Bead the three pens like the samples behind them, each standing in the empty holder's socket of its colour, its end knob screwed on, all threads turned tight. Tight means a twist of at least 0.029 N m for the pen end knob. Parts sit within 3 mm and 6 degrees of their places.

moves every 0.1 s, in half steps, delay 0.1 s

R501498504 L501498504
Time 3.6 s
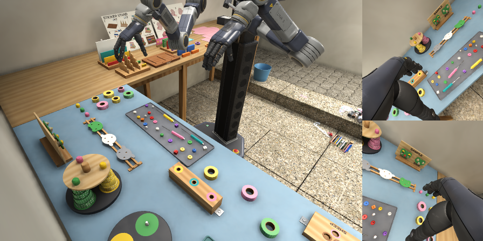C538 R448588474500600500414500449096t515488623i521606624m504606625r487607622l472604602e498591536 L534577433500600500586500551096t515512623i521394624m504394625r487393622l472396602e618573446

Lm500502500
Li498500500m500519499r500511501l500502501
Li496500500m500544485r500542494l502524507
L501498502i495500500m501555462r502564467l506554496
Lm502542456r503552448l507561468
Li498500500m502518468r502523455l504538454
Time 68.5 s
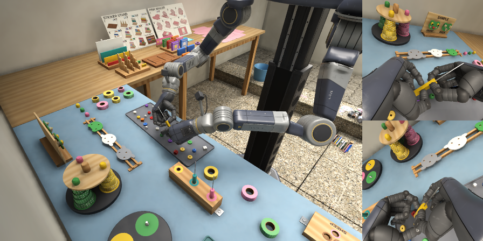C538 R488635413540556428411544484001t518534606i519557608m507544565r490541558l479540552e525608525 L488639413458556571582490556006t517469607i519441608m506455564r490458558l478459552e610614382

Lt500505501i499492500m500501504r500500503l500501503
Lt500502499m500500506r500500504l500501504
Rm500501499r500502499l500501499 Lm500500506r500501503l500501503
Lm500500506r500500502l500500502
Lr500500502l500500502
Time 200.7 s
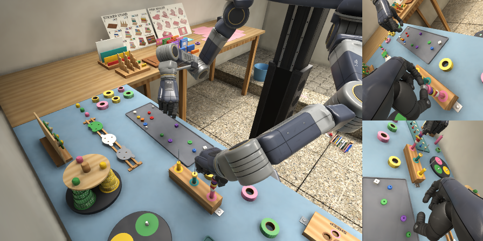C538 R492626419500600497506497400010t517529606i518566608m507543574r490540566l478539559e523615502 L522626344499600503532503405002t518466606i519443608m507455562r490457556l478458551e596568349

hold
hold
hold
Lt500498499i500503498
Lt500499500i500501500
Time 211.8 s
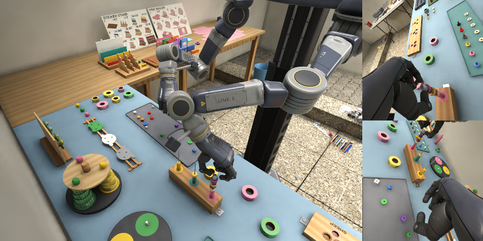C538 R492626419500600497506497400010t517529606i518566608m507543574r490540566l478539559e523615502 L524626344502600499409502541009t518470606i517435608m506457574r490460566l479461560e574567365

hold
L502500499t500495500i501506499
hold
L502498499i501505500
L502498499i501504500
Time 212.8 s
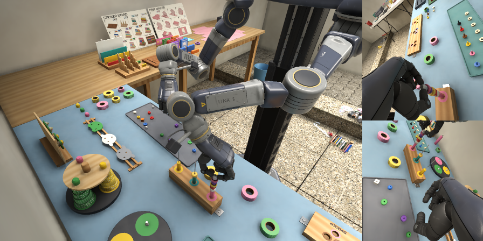C538 R493626419500600497506497400010t517529606i518566608m507543574r490540566l478539559e523615502 L524626343502600499410502544001t518466605i519442607m506457571r490460563l479461557e574567365

L506498500499572498500t500492497m500500497r500500497
L506500500500588500500m500500497l500500498e560498447
L504500500500594500500i502508496m500500497r500500497l500500498
L504500500500594500500t501492496m500500497l500500498
L504500500500590500500e572484455
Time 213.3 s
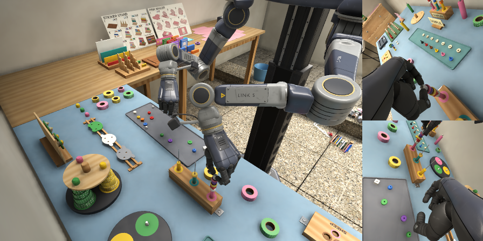C538 R493626419500600497506497400010t517529606i518566608m507543574r490540566l478539559e523615502 L524626343501600497470503595001t518466606i519443607m506457567r490460559l479460554e591567351

L503500501500558500500i501508496m500500497r500499498l500499498
L503500501502520499500
hold
L501500502500500500500m500499499r499499498l500499499
L501500502500504500500
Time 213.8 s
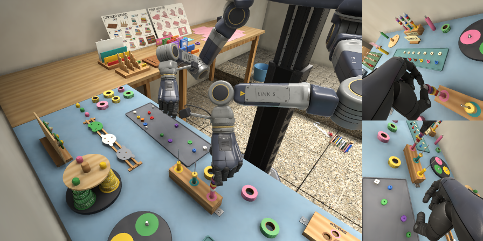C538 R493626419500600497506497400010t517529606i518566608m507543574r490540566l478539559e523615502 L524626343501600497496503600001t519466606i519443607m506456564r490459557l478459552e597565347

L502502499501540502500
L501502497501582502500m500499499r500498499e576482468
L504502498500600500500
L502502499500602500500e589478475
L501502502502596499500
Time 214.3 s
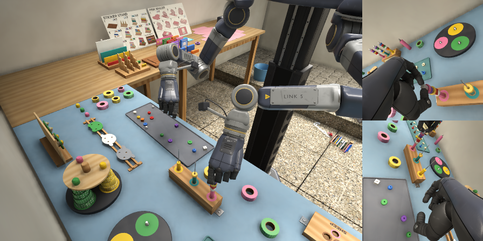C538 R493626419500600497506497400010t517529606i518566608m507543574r490540566l478539559e523615502 L524626342499600498562503579002t520466606i519443607m506455563r490457556l478459551e616561341

L501502502502590499500e558464489
L500504504500582500500
L501502502501568502500e518472497
L501502502503558501500
L501502502500556500500
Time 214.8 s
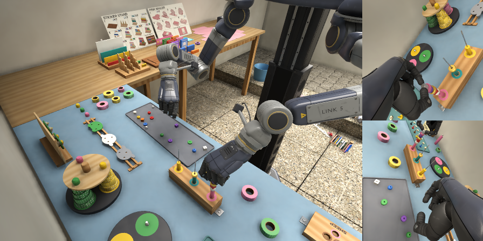C538 R493626419500600497506497400010t517529606i518566608m507543574r490540566l478539559e523615502 L523626342498600499598502519001t520465605i519442608m506455563r490457556l478459551e625553339

L501502502500558500500
L499502503500560500500e495568509
L500502504501562502500e487582514
L500500504503570501500t497493497i501509495e465580521
L502502506502584499500
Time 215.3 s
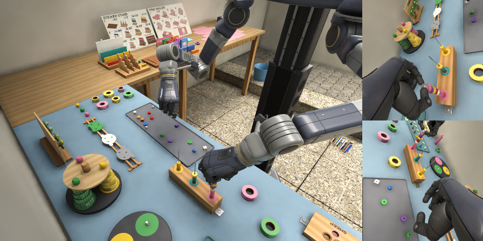C538 R493626419500600497506497400010t517529606i518566608m507543574r490540566l478539559e523615502 L523625342497600500592503461001t520464605i518442608m506455563r490457556l478459551e623569342

L501504508501594497500
L501504508499598498500
L503502507500592500500
L505500507502556499500
L506500504500514500500
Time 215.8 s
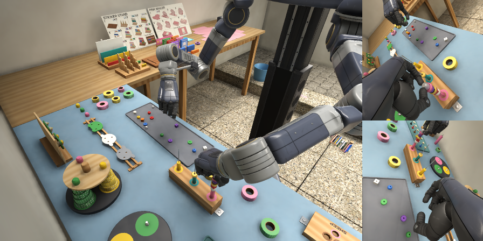C538 R492626419500600497506497400010t517529606i518566608m507543574r490540566l478539559e523615502 L522626343499600503539503408000t518464605i518443608m506455563r490457556l478459551e599568348

L507500501499468498500e540506487
L509500501499440498500
L508500503500454500500
hold
Lt502494498
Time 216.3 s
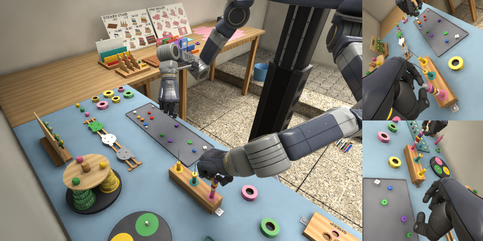C538 R493626418500600497506497400010t517529606i518566608m507543574r490540566l478539559e523615502 L523626343498600502564502423000t516464605i518443608m506455563r490457556l478459551e610571345

hold
hold
Lt501496498i501506496
Lt500498500i500502499
Lt500501500i500499500
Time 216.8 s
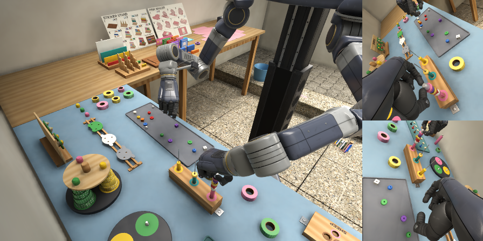C538 R493626419500600497506497400010t517529606i518566608m507543574r490540566l478539559e523615502 L523626343498600502564502423000t517464605i518443608m506455563r490457556l478459551e610571345

Lt500503500i500498500
Lt500504501i500496500
Lt500505501i499495500
Lt500505501i499494500m500501505r500502504l500501502
Lt501502500i499496500m500501506l501502505
L500498500500492500500m500500506r500502507l500501504
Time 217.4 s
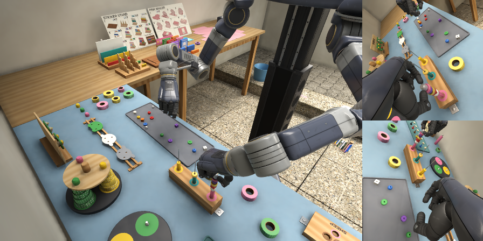C538 R493626419500600497506497400010t517529606i518566608m507543574r490540566l478539559e523615502 L523626343498600502564502423009t516470606i518436608m506456565r490458558l478459552e610571345

L502498499500458500500m500500506r500500504e543504493
L504498500500424500500m500500505r500500502l500500502
L505496502501442502500m500501504r500500502
L502496504501478502500m500500502r500500502
Lr500500502l500500502
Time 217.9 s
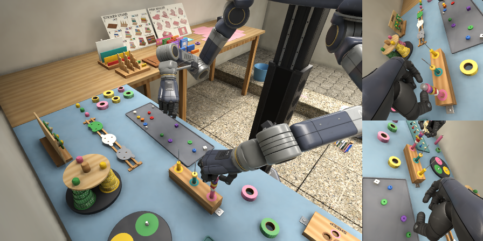C538 R493626419500600497506497400010t517529606i518566608m507543574r490540566l478539559e523615502 L523626343498600501589503454009t517470606i517435608m506457573r490459563l478460557e621572343

Lm500500501r500500502
hold
Lr500501501l501500501
L505498502t500495500i500505500l501501501
hold
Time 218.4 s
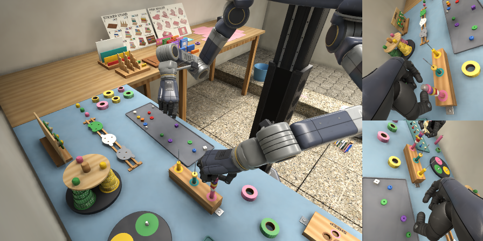C538 R493626419500600497506497400010t517529606i518566608m507543574r490540566l478539559e523615502 L523626343498600501589503455009t517470606i517435608m506457574r490460566l478460559e622572343

L502500504i501505500
L502500504i501505500
Li501505500
Lt500502500i500501499
L501498502498520501500t501498498i501503497m500500498r500499498l500499498
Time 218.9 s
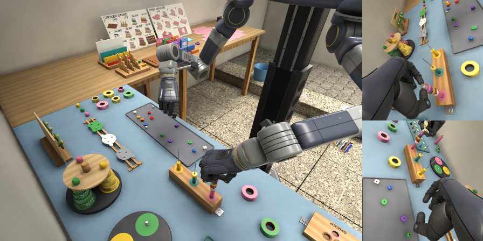C538 R493626419500600497506497400010t517529606i518566608m507543574r490540566l478539559e523615502 L523626343498600501589503455002t517466606i519442609m506457574r490460566l479461559e622572343

L500500500498564501500t501494496i501506495m500500497r500500497l501500497
L498502501500592500500t501493496i501507496m500500497r500500497l501500497
L497500503500594500500t500492497i501508497m500500497r500500497l501499498
L500498504500584500500m500500497r500500497l501500498
L502498504500552500500m500500497r500500497l500500498
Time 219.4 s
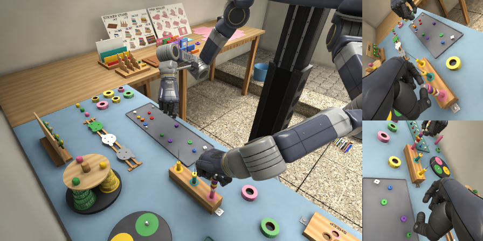C538 R493626418500600497506497400010t517529606i518566608m507543574r490540566l478539559e523615502 L522626343498600502542503409001t519465605i518442607m507456570r490460562l479460556e597568348

L503498503500514500500i502509496m500500497r500500497l500500498
L506500500497470499500t499492496i502510495m500500497l500500498
L506500498497434499500m500500497r500499497l500499498e585524471
L506500500501436502500
L505500502501466502500t501491496m500500497l500499498
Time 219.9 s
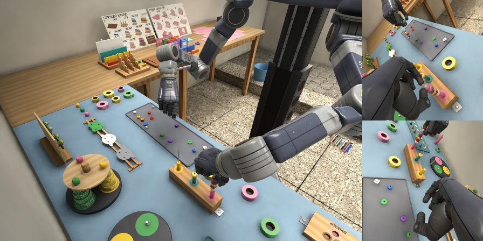C538 R493626419500600497506497400010t517529606i518566608m507543574r490540566l478539559e523615502 L523626343499600502556502417000t517465606i519443608m507456566r490459558l479460553e608572345

L501500502m500499498r499499499l500499499
hold
hold
Lt502491496m500499499r500499499
L503500501
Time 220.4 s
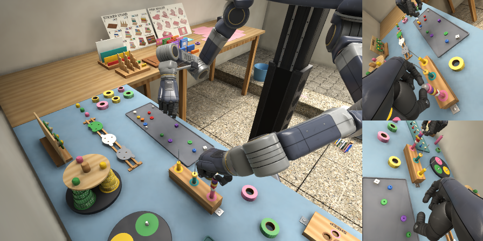C538 R493626419500600497506497400010t517529606i518566608m507543574r490540566l478539559e523615502 L522626343498600502563502422001t517465606i519443608m507456563r490458557l478459551e609572345

L500500500
L497500499
L497500499
L497500499
hold
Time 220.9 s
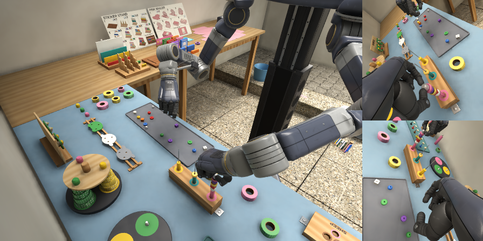C538 R493626419500600497506497400010t517529606i518566608m507543574r490540566l478539559e523615502 L522626343498600502563502422001t517465606i519443608m507455562r490458556l478459551e608572345

hold
hold
R515516489500504500500t500499500 Lt501495498i501504498
R531536476500508500500 Lt500500499i500501500
R546554461500510500500 Lt500502500i500499500
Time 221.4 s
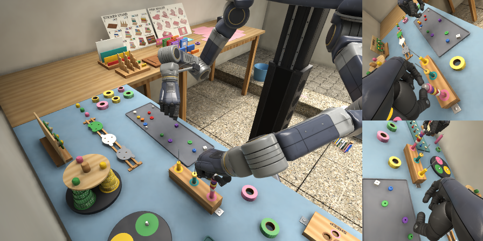C538 R496630416500600498502498400011t517528606i518566608m507543574r490540566l478539559e526617501 L522626343498600502563502422001t517465606i519443608m507455562r490458556l478459551e608572345

R558566452500512500500 Lt500503501i500497500
R561572448500514500500 Lt500504501i500496500
R560570451498514501500 L501498502t500506501i499493500m500501503r500501502l500501502
R547554463498512501500 L499492503500494500500t500503500m500501506r500503503l500501504
R533536475498508501500 L499484503500488500500r500501506l500501503
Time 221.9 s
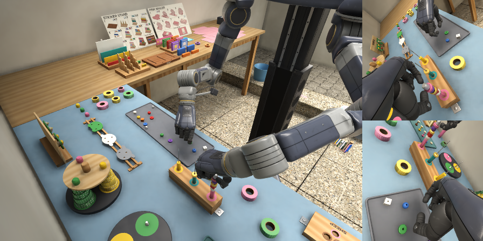C538 R511648403500600498490498400011t517528606i518566608m507543574r490540566l478539559e541622497 L521625342498600502564502424011t517472607i518436608m507456565r490459558l478460553e608572345

R517518489 L503476501500480500500m500500506r500501504l501501505
R506506498500502500500 L505470502500472500500m500500506r500500503
L514468498500466500500m500501505r500500502l501501504e545490488
L524470496501464502500r500500502l500500502e556490488
L530474494501464502500r500500502e560494492
